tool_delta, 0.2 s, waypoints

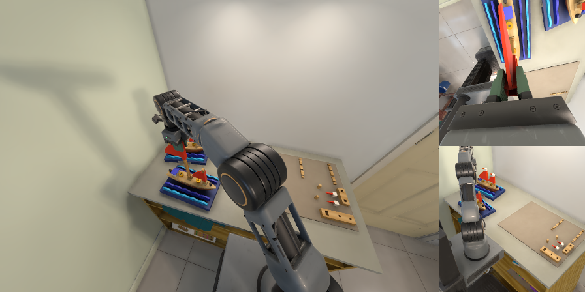R -155 421 414, 1 100 0, 34 -1 94, 19. Base. Camera 1555, 0 71 70, 100 0 0

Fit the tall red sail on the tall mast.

R500500503500500501481 B500500500
